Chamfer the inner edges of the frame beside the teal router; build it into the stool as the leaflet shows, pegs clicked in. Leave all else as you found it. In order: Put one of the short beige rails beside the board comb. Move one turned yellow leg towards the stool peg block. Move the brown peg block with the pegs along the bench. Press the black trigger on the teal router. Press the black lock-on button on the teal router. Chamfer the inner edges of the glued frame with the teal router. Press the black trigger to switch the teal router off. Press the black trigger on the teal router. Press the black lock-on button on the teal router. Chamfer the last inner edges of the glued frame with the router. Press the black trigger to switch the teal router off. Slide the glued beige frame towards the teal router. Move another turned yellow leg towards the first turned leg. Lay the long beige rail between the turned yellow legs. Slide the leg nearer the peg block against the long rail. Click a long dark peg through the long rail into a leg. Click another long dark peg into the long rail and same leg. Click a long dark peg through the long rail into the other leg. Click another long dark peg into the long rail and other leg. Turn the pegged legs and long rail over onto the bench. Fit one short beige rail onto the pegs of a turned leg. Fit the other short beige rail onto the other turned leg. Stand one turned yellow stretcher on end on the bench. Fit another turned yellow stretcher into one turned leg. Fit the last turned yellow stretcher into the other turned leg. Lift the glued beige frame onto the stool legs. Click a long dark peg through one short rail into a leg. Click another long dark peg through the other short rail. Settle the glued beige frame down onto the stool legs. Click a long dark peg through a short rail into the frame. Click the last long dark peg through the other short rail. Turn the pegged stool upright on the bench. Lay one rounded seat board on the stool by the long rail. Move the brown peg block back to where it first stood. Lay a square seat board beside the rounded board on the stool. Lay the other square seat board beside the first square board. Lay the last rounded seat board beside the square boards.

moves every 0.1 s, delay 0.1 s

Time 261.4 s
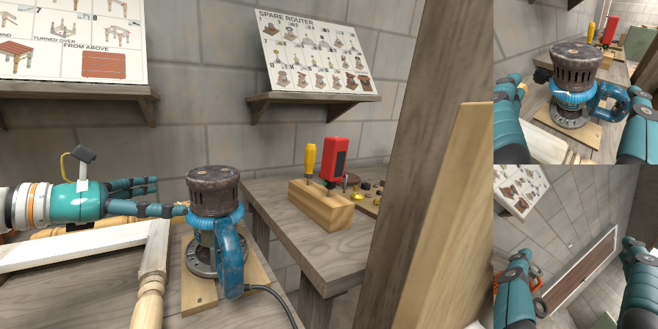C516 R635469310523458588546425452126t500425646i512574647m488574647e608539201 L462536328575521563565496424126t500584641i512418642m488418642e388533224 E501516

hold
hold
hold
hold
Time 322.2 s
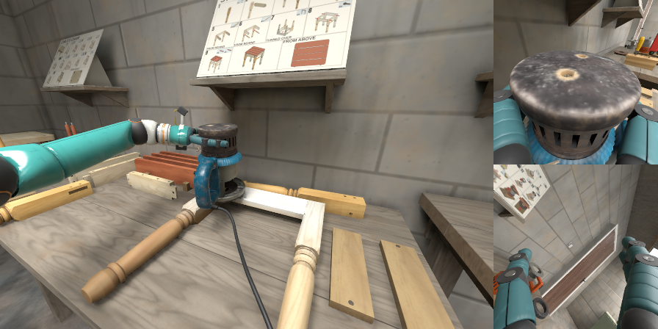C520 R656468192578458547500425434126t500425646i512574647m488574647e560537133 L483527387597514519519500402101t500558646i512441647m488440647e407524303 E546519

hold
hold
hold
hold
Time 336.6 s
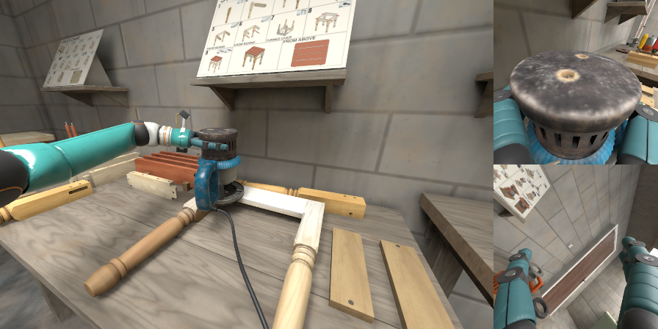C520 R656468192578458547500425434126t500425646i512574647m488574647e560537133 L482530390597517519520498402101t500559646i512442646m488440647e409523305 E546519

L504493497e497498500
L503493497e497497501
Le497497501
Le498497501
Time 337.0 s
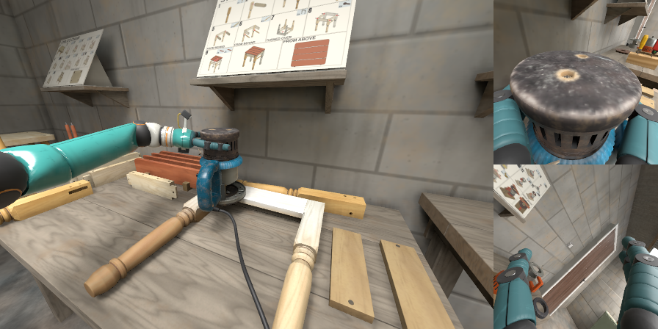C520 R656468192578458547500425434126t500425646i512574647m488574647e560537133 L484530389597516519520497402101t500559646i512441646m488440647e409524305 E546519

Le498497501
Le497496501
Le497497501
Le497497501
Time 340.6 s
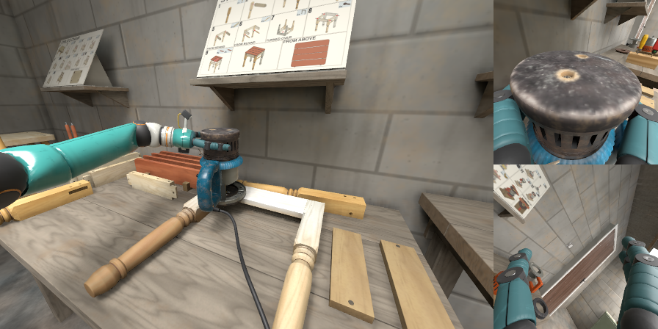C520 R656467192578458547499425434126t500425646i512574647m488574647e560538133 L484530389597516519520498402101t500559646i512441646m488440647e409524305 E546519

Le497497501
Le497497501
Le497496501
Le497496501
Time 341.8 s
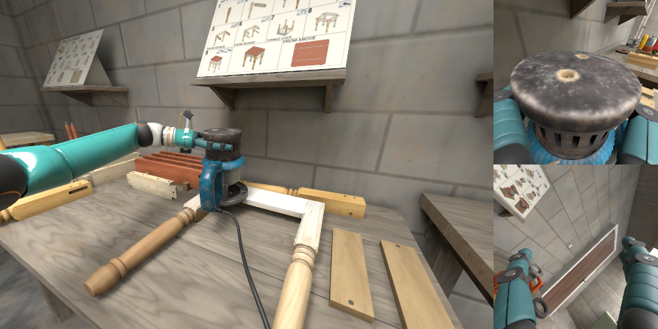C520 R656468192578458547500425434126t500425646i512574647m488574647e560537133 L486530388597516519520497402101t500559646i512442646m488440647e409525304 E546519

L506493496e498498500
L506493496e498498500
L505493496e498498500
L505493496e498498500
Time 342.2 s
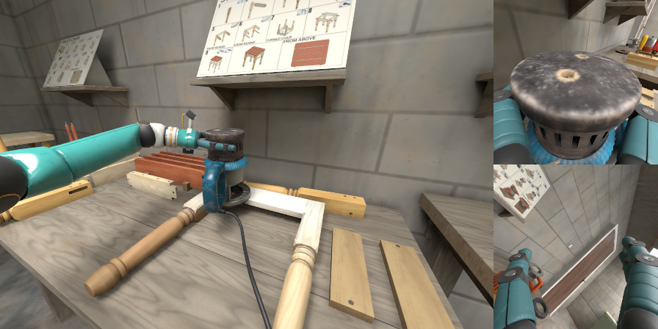C520 R656468192578458547500425434126t500425646i512574647m488574647e560537133 L488530387597516519520497402101t500559646i512442646m488440647e410525304 E546519

L505493496e498497500
L506493496e498497500
L506493496e498498501
L505493496e498498501
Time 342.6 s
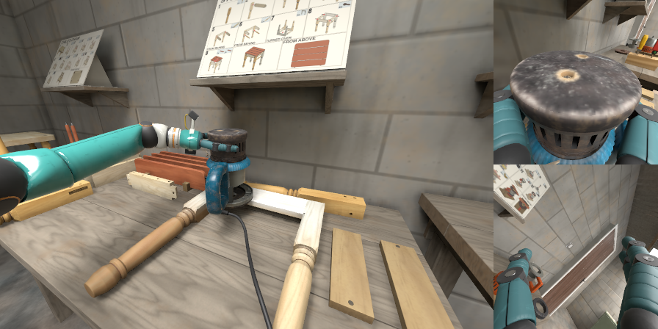C520 R656468192578458547499425434126t500425646i512574647m488574647e560538133 L490531386597516519520498402101t500559646i512442646m488440647e410526303 E546519

L505493496e498498501
L505493496e498498501
L506494496e498498501
L506494496e498497501
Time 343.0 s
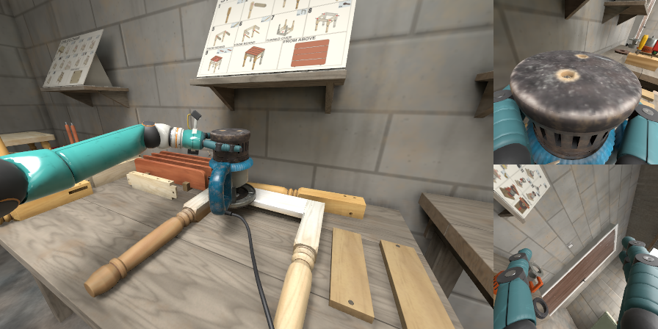C520 R656468192578458547500425434126t500425646i512574647m488574647e560537133 L492530385597516519520498402101t500559646i512442646m488440647e410526303 E546519

L506494496e498497501
L505494496e498498500
L505494496e498498501
L505494496e498497501
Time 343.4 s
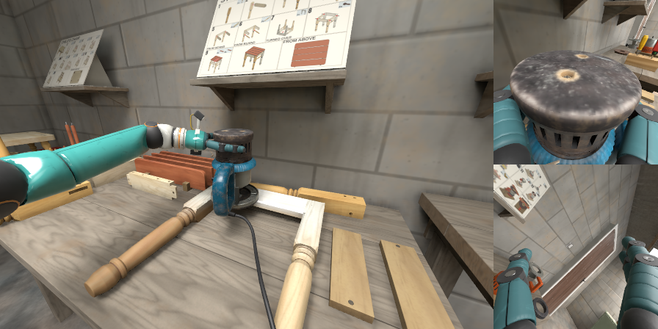C520 R656468192578458547500425434126t500425646i512574647m488574647e560537133 L494530384597516519520498402101t500559646i512442646m488440647e411527303 E546519

L506494496e498497501
L506494496e498498501
L505494496e498498501
L505494496e498497501
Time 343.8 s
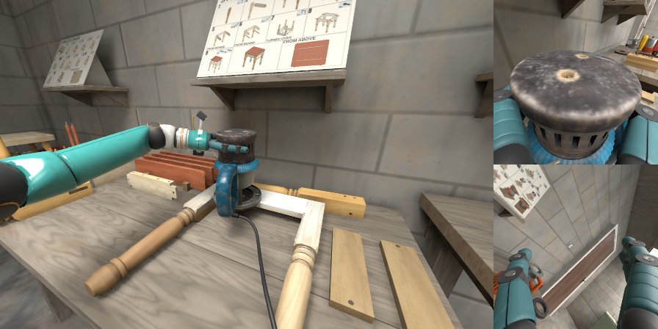C520 R656468192578458547500425434126t500425646i512574647m488574647e560537133 L496530383597516519520498402101t500559646i512442646m488440647e411527303 E546519

L506494496e498497501
L505494497e498497502
L504494497e498497502
Le498496502
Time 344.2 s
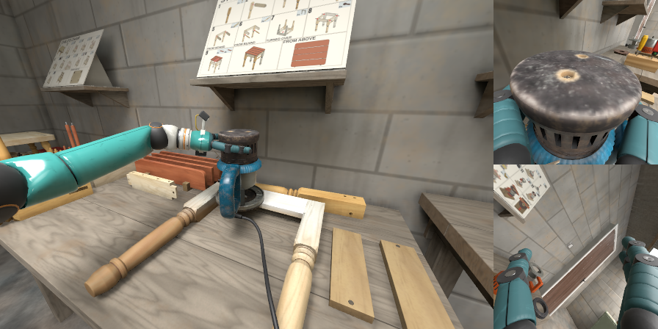C520 R656468192578458547500425434126t500425646i512574647m488574647e560537133 L498530382597516519520498402101t500559646i512442646m488440647e411528302 E546519

Le498496502
L501494499e497496502
Le497497502
Le497497502
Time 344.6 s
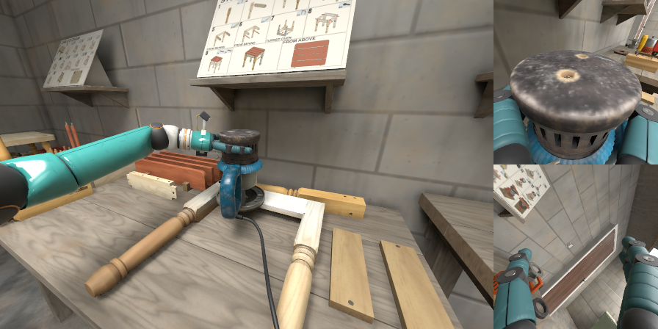C520 R656468192578458547500425434126t500425646i512574647m488574647e560538133 L499531382597516519520498402101t500559646i512441646m488440647e411528302 E546519

Le497496502
Le497496502
Le498496502
Le498496502
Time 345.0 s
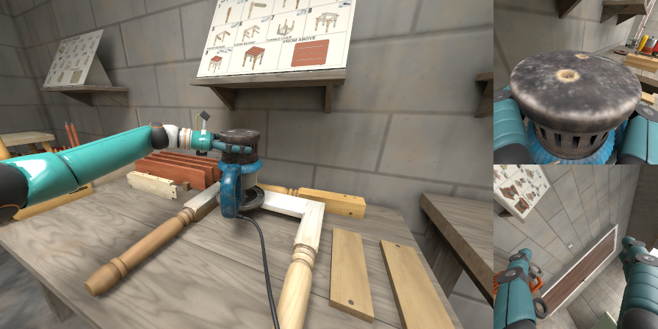C520 R656467192578458547499425434126t500425646i512574647m488574647e560537133 L499530382597516519520498402101t500559646i512441646m488440647e411528302 E546519

Le497496502
Le497497502
Le497496502
Le497496502
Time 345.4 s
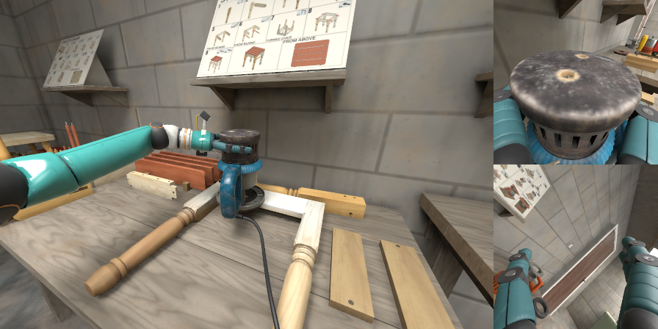C520 R656468192578458547500425434126t500425646i512574647m488574647e560537133 L499530382597516519520498402101t500559646i512441646m488440647e411528302 E546519

Le497496502
Le498497501
Le498496502
Le497496502
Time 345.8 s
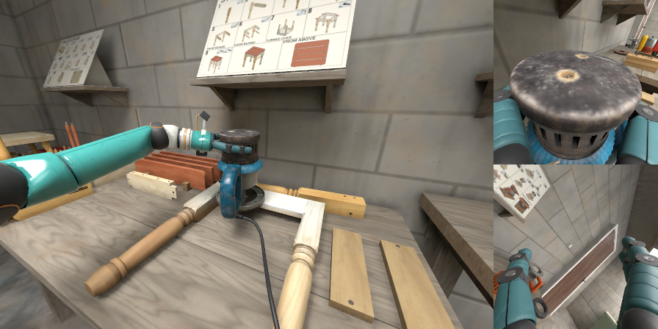C520 R656468192578458547499425434126t500425646i512574647m488574647e560537133 L499530382597516519520498402101t500559646i512441646m488440647e411528302 E546519

Le497496502
Le497496502
Le497496502
Le497497502
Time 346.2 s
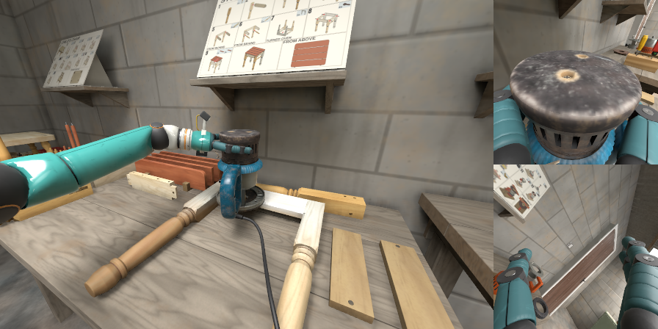C520 R656468192578458547499425434126t500425646i512574647m488574647e560538133 L499531382597516519520498402101t500559646i512441646m488440647e411528302 E546519

Le497497502
Le497496502
Le497496502
Le497496502
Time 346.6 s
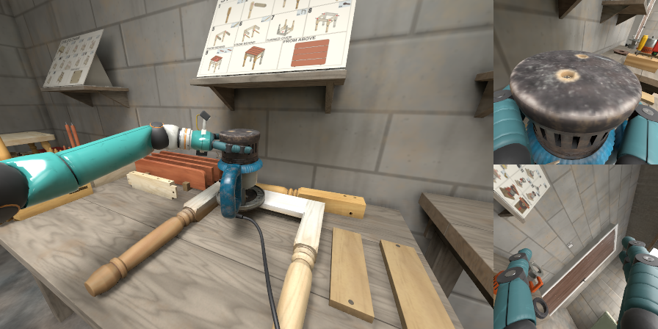C520 R656467192578458547500425434126t500425646i512574647m488574647e560537133 L499530382597516519520498402101t500559646i512441646m488440647e411528302 E546519

Le497496502
Le497496502
Le498496501
L501494498e498497501
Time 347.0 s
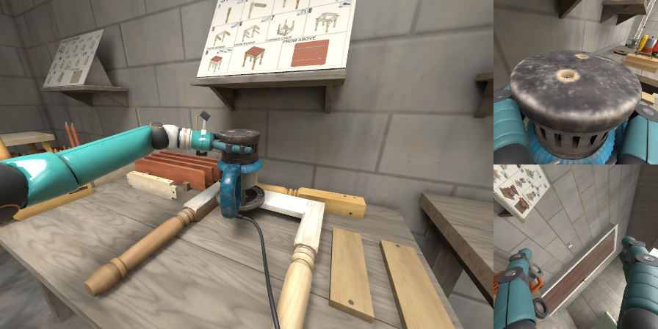C520 R656467192578458547500425434126t500425646i512574647m488574647e560537133 L499530382597516519520498402101t500559646i512441646m488440647e411528302 E546519

L502494498e498497502
L504494497e497497502
L506494497e498497502
L506494496e498497502
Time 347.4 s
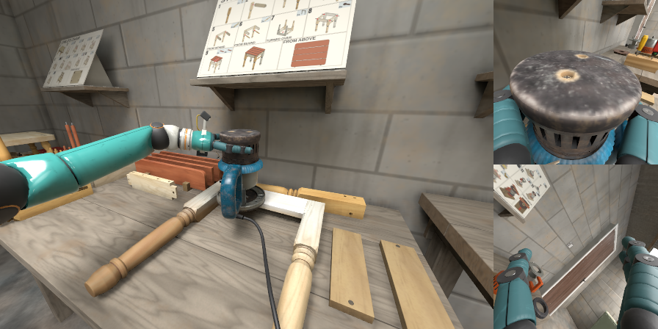C520 R656468192578458547500425434126t500425646i512574647m488574647e560537133 L500530381597516519520498402101t500559646i512441646m488440647e412528302 E546519

L505494496e498497501
L505494497e499497502
L506494497e499497502
L506494496e498497502
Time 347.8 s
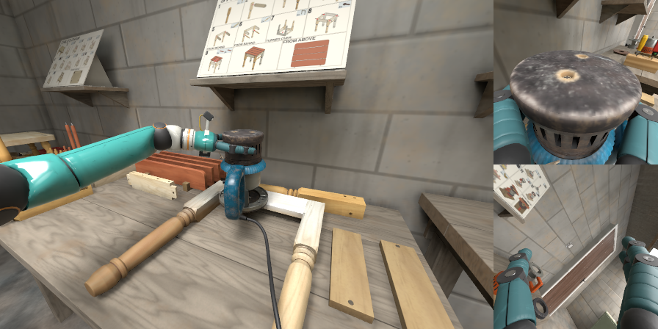C520 R656468192578458547499425434126t500425646i512574647m488574647e560537133 L502530380597516519520498402101t500559646i512441646m488440647e412528302 E546519

L506494496e498497502
L505494496e498497502
L505494496e498497502
L505494497e498497502
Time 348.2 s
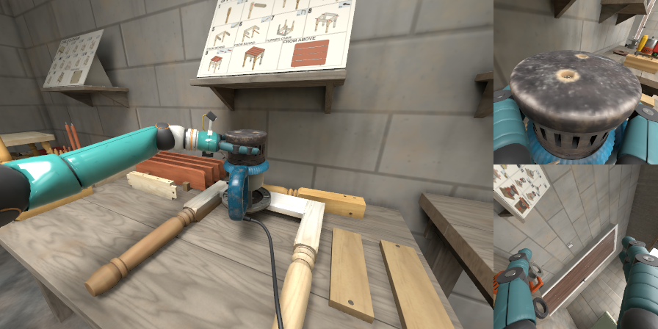C520 R656468192578458547500425434126t500425646i512574647m488574647e560538133 L504530379597516519520498402101t500559646i512441646m488440647e412529302 E546519

L505494496e499497502
L506494496e499497502
L506494496e498497502
L506494496e498497502
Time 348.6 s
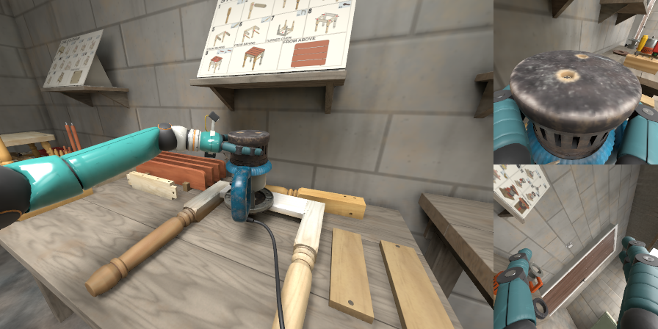C520 R656468192578458547499425434126t500425646i512574647m488574647e560538133 L506531378597516519520498402101t500559646i512441646m488440647e413529302 E546519

L505494496e498497502
L505494496e499497502
L505494497e498497503
L506494497e498497503
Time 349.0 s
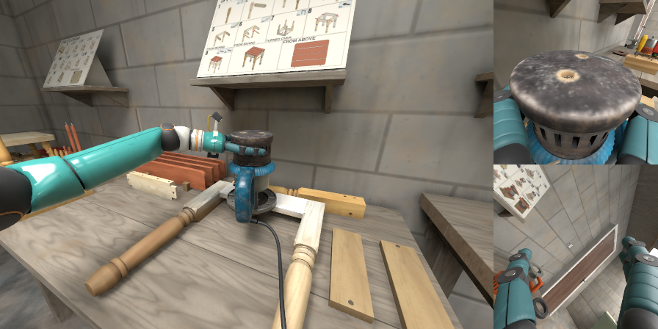C520 R656468192578458547500425434126t500425646i512574647m488574647e560538133 L508531377597516519520498402101t500559646i512441646m488440647e413529302 E546519

L506494496e498497503
L506494496e499496502
L506494496e499497502
L505494497e498497503
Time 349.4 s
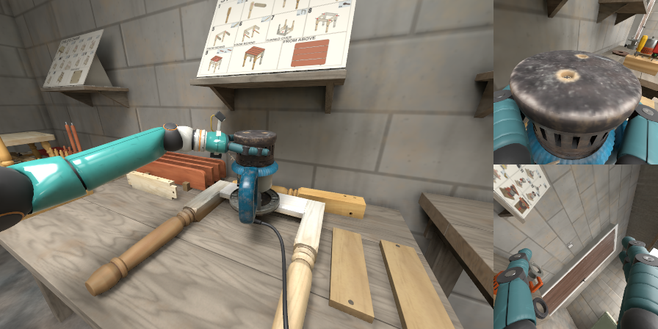C520 R656468192578458547499425434126t500425646i512574647m488574647e560537133 L510530376597516519520498402101t500559646i512441646m488440647e414530302 E546519

L505494497e498497503
L505494497e498496503
L506494496e499496503
L506494496e499497503
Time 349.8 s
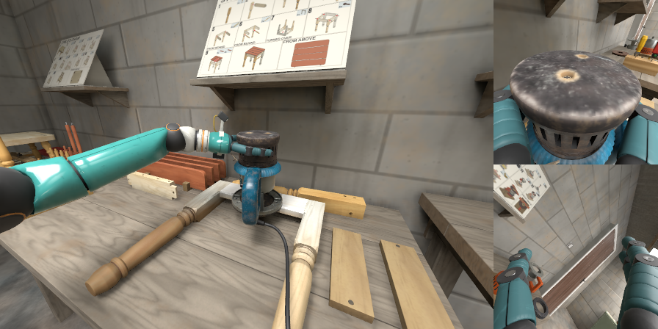C520 R656467192578458547499425434126t500425646i512574647m488574647e560537133 L512530375597516519520498402101t500559646i512441646m488440647e414530302 E546519

L506494496e499497503
L506494496e499497503
L506494497e499496503
L506494497e498496503
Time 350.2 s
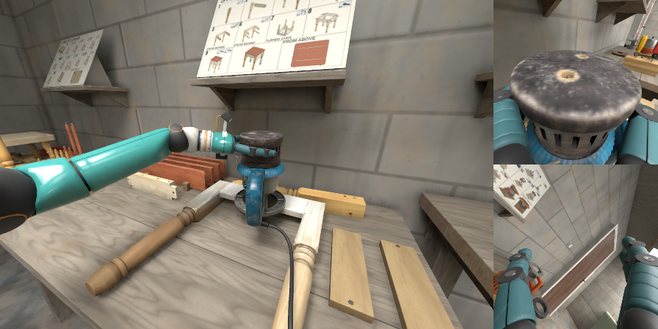C520 R656468192578458547500425434126t500425646i512574647m488574647e560538133 L514530374597516519520498402101t500559646i512441646m488440647e415530302 E546519

L505494497e498497503
L505495496e498497503
L505495496e499497503
L505495496e499496503
